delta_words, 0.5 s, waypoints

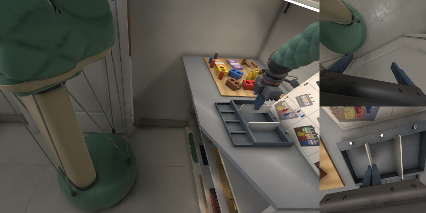R 451 460 566, 0 100 0, 5 0 -100, 2. L -625 650 909, 0 100 0, -77 0 63, 110. Base. Camera 1306, 5 65 75, 100 -7 0

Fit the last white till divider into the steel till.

R left 1 down 20 close 2 L right 0 B500500500
